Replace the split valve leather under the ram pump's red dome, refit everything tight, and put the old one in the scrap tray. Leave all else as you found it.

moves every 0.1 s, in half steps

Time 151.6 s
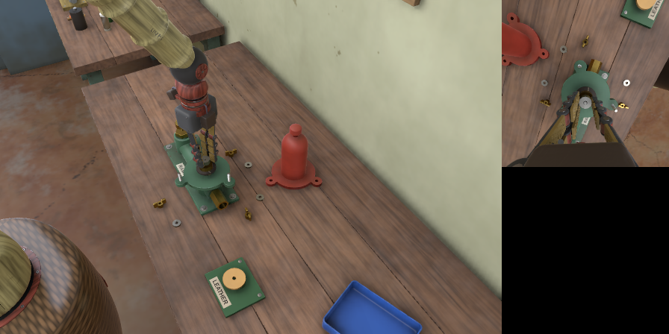C546 R462692446500600501444501417024e420540393

R499496496498390500500
R499496496500390500500
R499496496500390500500
R501496496500388500500
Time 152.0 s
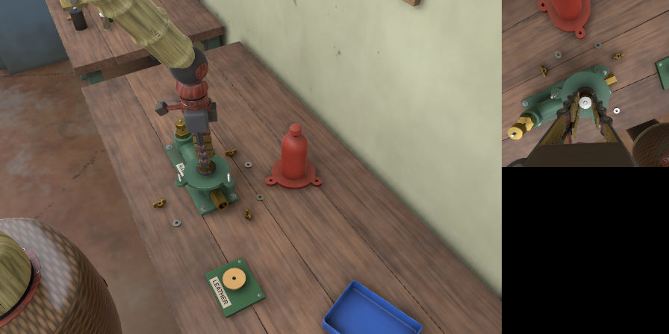C546 R462692446500600500518500402024e420540393

R498496498500388500500
R498496498498390500500
R498496498498390500500
R500496498500390500500
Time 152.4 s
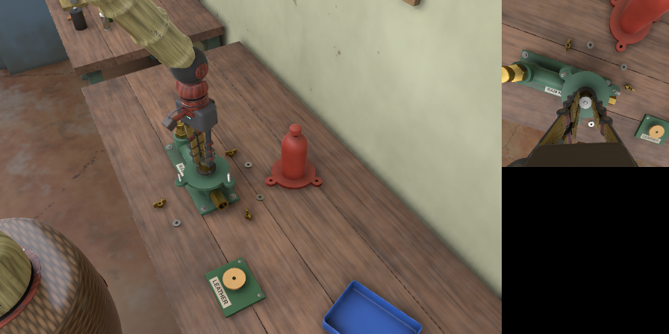C546 R462692446500600500582500442024e420540394

R500496498500390500500
R500496498498390500500
R498496498498388500500
R498496498500388500500
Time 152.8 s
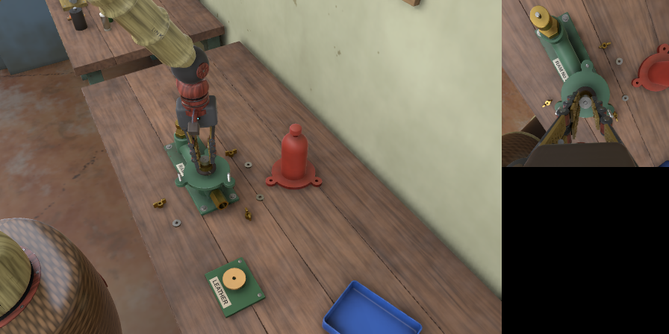C546 R462692446500600500599500516024e420540394

R498496498500390500500
R498496498500390500500
R498496498500390500500
R498496498500390500500
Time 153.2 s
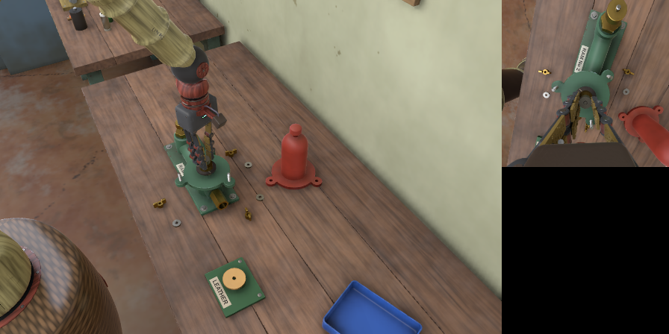C546 R462692446500600499560501580024e420540394

R498496498500390500500
R498496498500388500500
R499496496500388500500
R499496496500390500500
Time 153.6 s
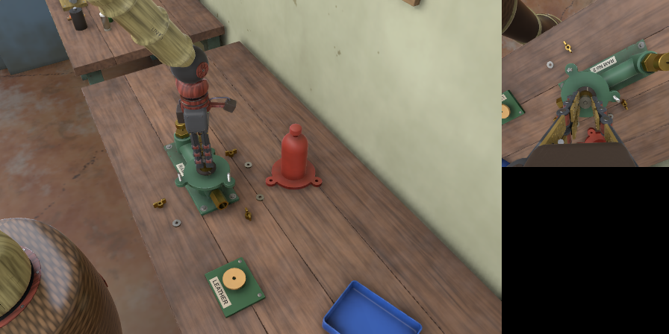C546 R462692446500600499486501599024e420540394

R499496496500398500511
R499496496500432500500
hold
hold
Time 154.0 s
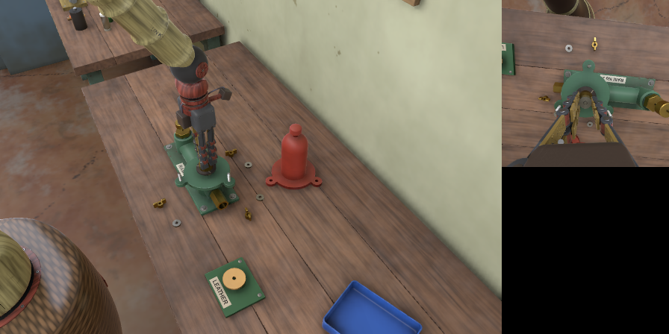C546 R462692445500600499441501581026e420540394

R500496498
hold
R502498498502508500500
R500498498502542500500
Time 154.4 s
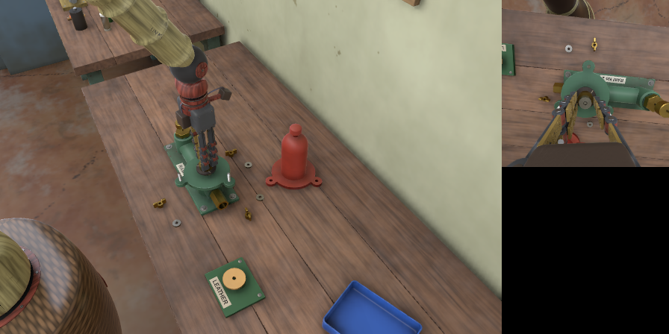C546 R462692446500600500442500582035e420540394

R501496496500582500500
R499496496500606500500
R500496498500610500500
R500498498500610500500
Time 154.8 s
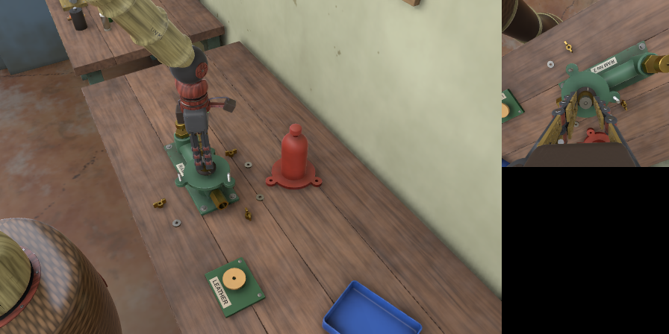C546 R462692445500600500504500600035e420540394

R500496498500610500500
R500496498500610500500
R500496498502610500500
R501498496502612500500
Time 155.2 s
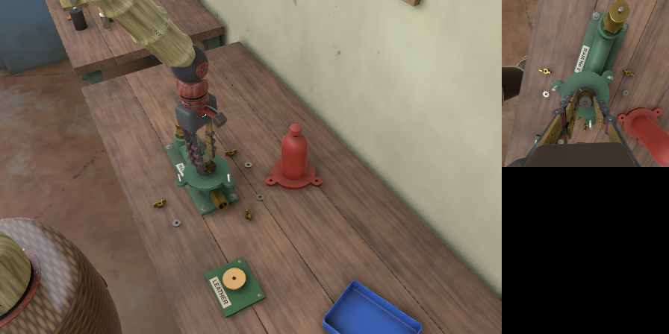C546 R462691446500600500572500569035e420540394

R501496496500612500500
R501496496500610500500
R500496498500610500500
R498498498500610500500
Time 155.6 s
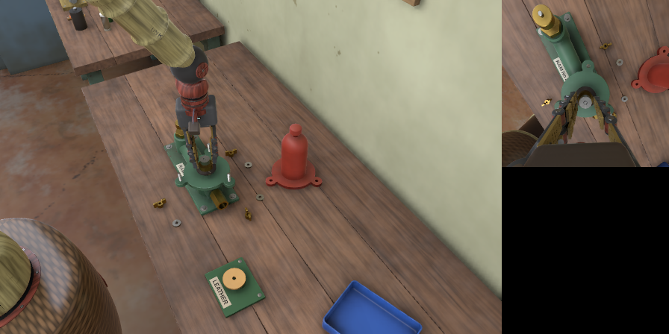C546 R462691445500600500600500499035e420540394

R498498498500610500500
R501498496502610500500
R501496496502610500500
R501496496500610500500
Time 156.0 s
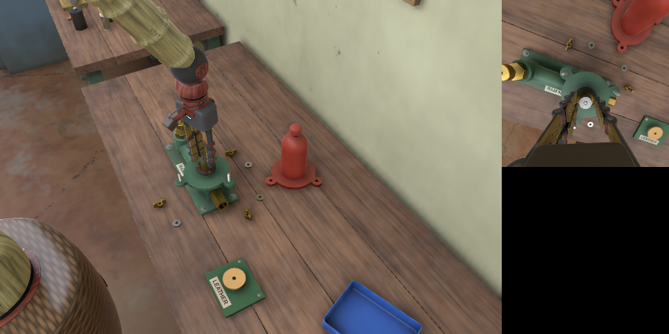C546 R462692446500600500571500429035e420540393

R499496496500610502500
R500498498500612500500
R500496498502612500500
R500496498502610500500
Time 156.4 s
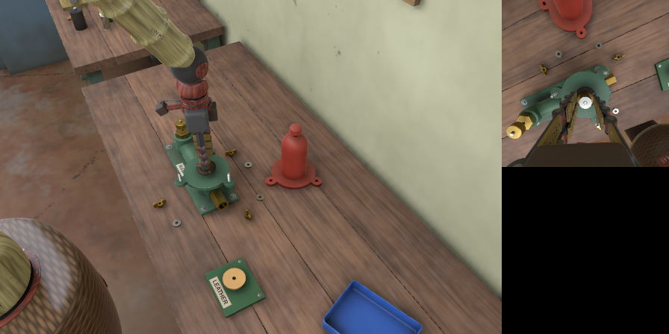C546 R462692446500600500501500400035e420540394

R501496496500610500500
R499498496500610500500
R498498498500610500500
R500496498502610500500
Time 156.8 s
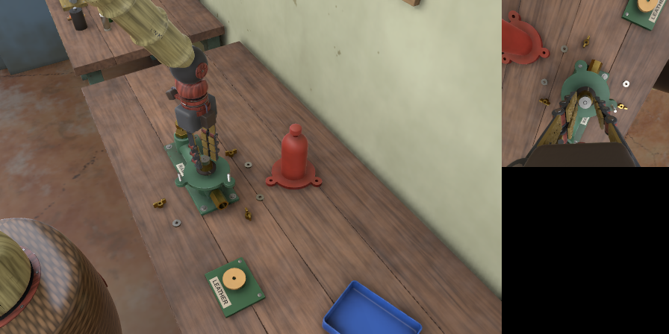C546 R462692446500600500431500428035e420540393

R501496496500604500500
R501496496500568500500
R498498498500528500500
hold
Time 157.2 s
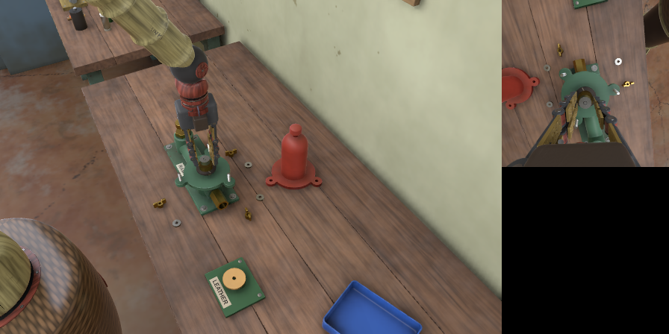C546 R462691446500600500405500470035e420540393

R501498496500500500481
R501496496
hold
hold
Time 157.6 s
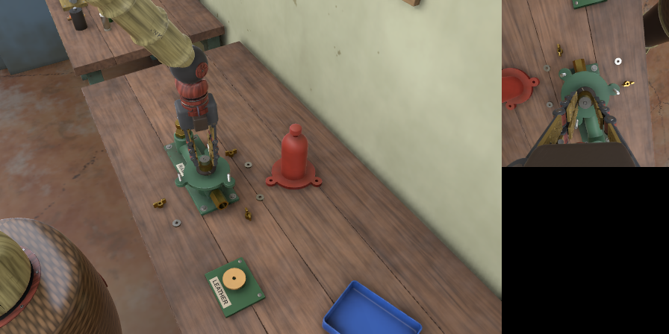C546 R462692445500600500405500470031e420540393

hold
hold
hold
hold
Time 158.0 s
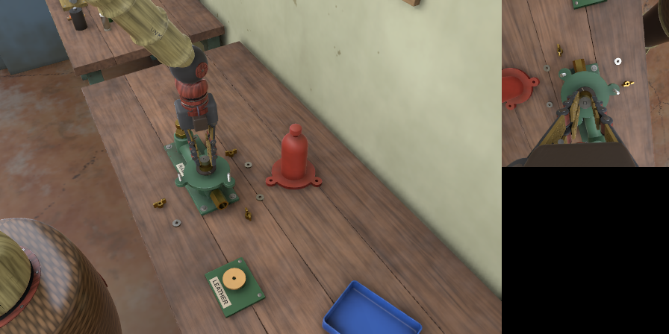C546 R462692445500600500405500470024e420540394

hold
hold
hold
R500496498502500500490
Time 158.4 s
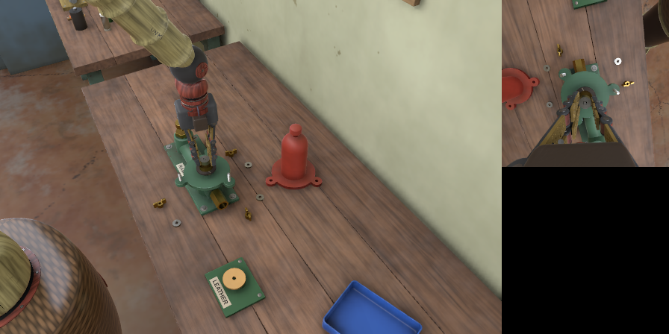C546 R462692445500600500405500470024e420540394

hold
hold
hold
hold
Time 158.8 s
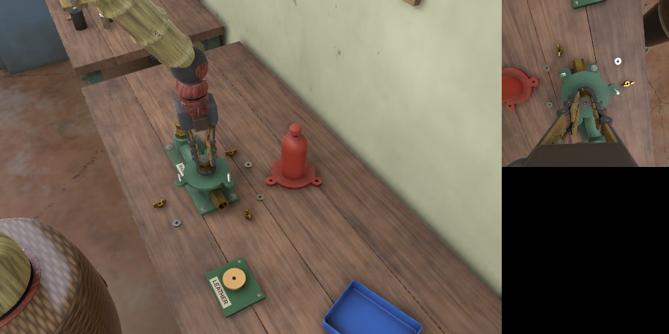C546 R462692445500600500405500470024e420540393

hold
hold
R500496498500456500500
R500496498500414500500
R500496498500390500500
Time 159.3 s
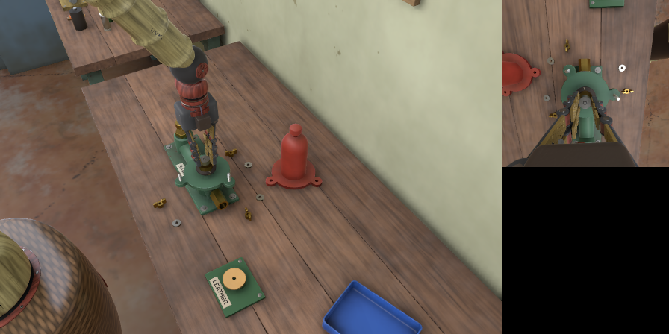C546 R462692445500600500417500445024e420540393

R500496498500390500500
R500496498500390500500
R500496498500388500500
R500496498500388500500
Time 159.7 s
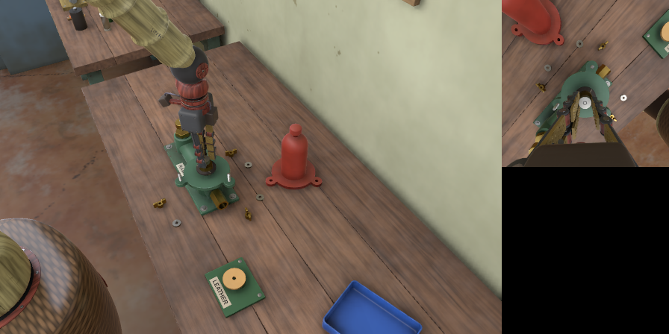C546 R462691445500600500479500402024e420540393

R498496498500390500500
R498496498500390500500
R498496498500390500500
R498496498500388500500
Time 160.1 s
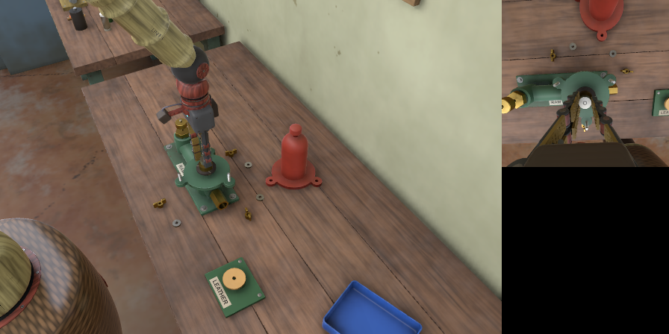C546 R462691445500600500553500415024e420540393

R498496498500388500500
R498496498500390500500
R498496498500390500500
R496496497500390500500
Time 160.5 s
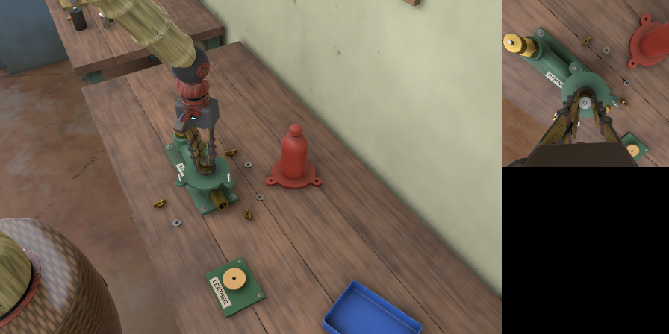C546 R462691446500600500597500477024e420541393

R496496497500388500500
R497496495500388500500
R497496495500390500500
R499496496500390500500
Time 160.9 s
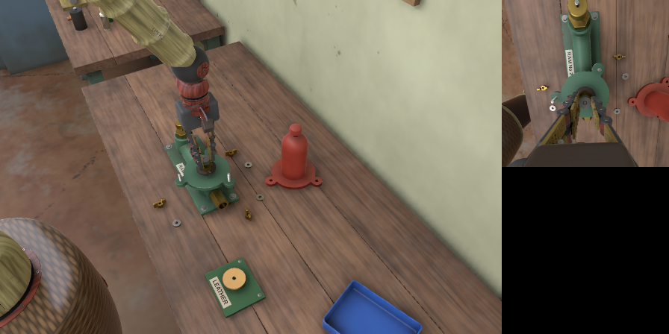C546 R462691446500600500586501552024e420540393

R499496496500390500500
R499496496500390500500
R499496496500390500500
R499496496500388500500
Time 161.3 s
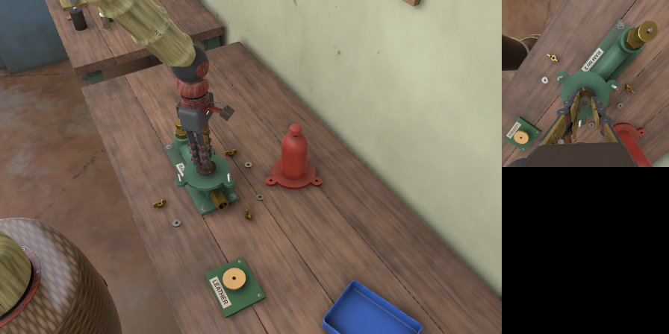C546 R462691446500600499525501597024e420541393

R499496496500388500500
R499496496500390500500
R499496496500396500511
R501496496500432500500
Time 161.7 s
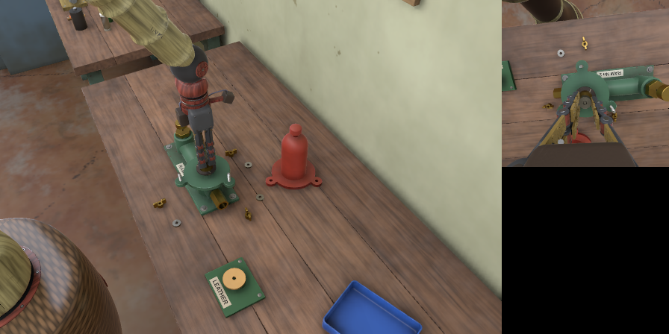C546 R462691446500600499451501587024e419540393

R501496496500472500500
hold
hold
hold
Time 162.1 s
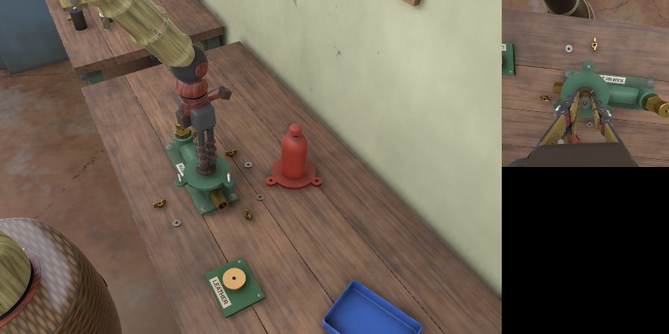C546 R462691446500600499441501581027e419540393

hold
Re509498509
R500498498502508500500
R500498498502542500500
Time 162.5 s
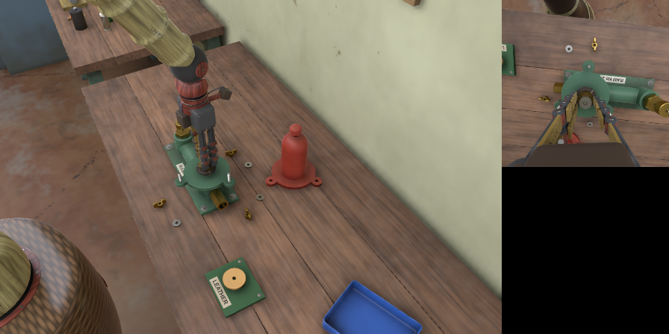C546 R462691446500600500442500582035e420540394

R501496496500582500500
R499494496500606500500
R498496498500610500500
R500496498500610500500
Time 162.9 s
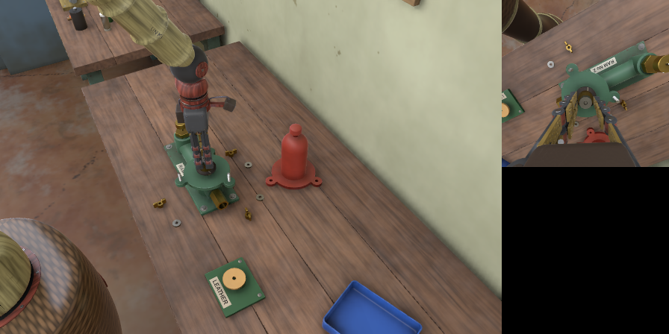C546 R462691445500600500504500600035e420540393

R500498498500610500500
R500496498500612500500
R501496496500610500500
R501496496500610500500
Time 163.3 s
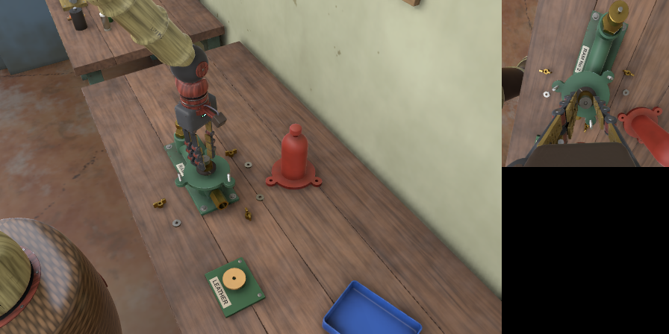C546 R462691446500600499572501569035e420540394

R501498496500610500500
R500498498500612500500
R500496498502610500500
R500496498502610500500
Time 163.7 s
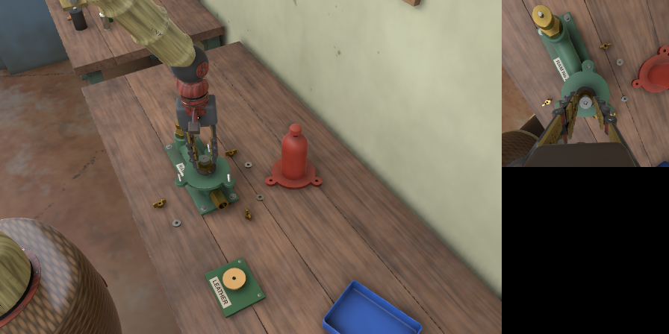C546 R462691446500600500600500499035e420540394

R501496496500610500500
R501498496500610500500
R500498498500610500500
R498496498500610500500
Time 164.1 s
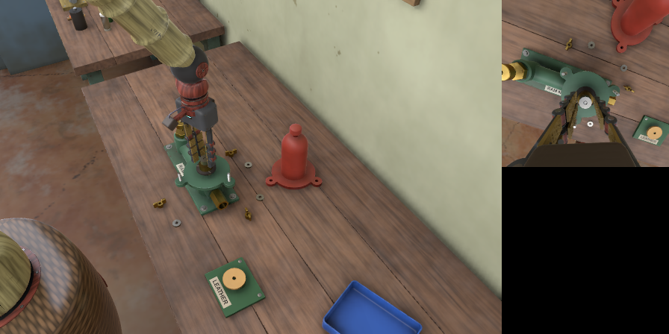C546 R462691446500600500571500429035e420540393

R499496496500612500500
R501496496502612500500
R501498496502610500500
R500496498500610500500
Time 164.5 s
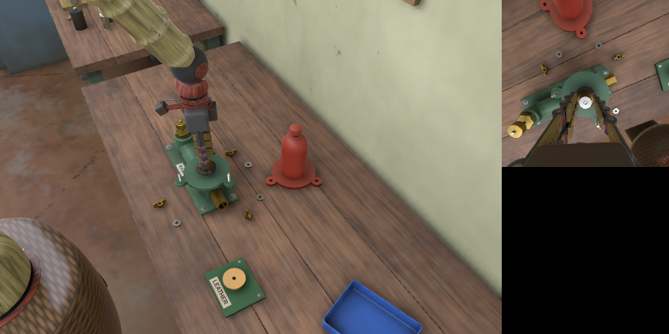C546 R462691446500600500501500400035e420540393

R498496498500610500500
R500496498500610500500
R501498496502610500500
R501498496502610500500
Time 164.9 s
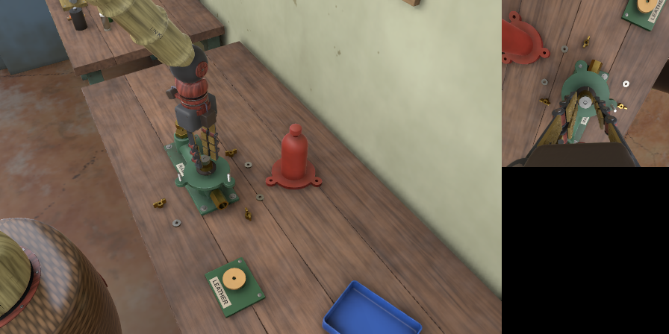C546 R462691446500600500431500428035e420540393

R499496496500604500500
R498496498500568500500
R500496498500528500500
R500498498
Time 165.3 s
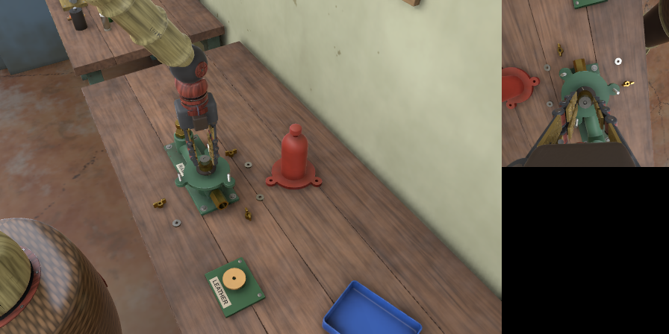C546 R462691446500600500405500470035e419540393

R501498496500500500481
hold
hold
hold
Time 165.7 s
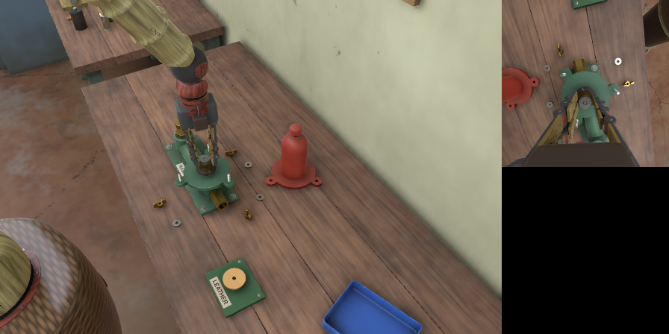C546 R462691445500600500405500470030e419540393

hold
hold
hold
hold
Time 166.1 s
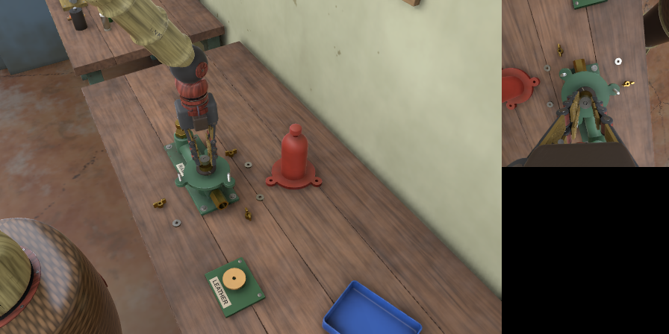C546 R462691445500600500405500470025e419540393

hold
hold
hold
hold
